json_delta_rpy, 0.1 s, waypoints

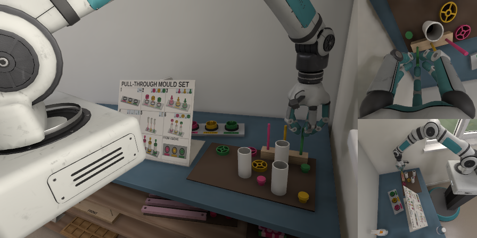R 665 -194 127, 0 0 -100, 82 57 0, 24, tips 0 -20 147, 19 -6 146, 12 16 146, -12 17 146, -19 -6 147. Base. Camera -2 -375 495, 61 67 -42, 68 -72 -13

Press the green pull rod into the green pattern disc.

{"arm": {"position": {"x": -0.2, "y": 0.7, "z": -6.8}, "rotation": {"roll": 0.0, "pitch": -0.1, "yaw": 0.0}, "thumb": {"thumb_x": 0.0, "thumb_y": 0.6, "thumb_z": -0.9}, "index": {"index_x": -0.2, "index_y": -0.2, "index_z": 0.0}, "middle": {"middle_x": 0.6, "middle_y": 0.0, "middle_z": 0.2}, "ring": {"ring_x": 0.5, "ring_y": -0.1, "ring_z": 0.1}, "little": {"little_x": 0.3, "little_y": 0.1, "little_z": -0.9}}, "base": {"forward": -0.4, "left": 0.3, "turn_left": 0.0}}
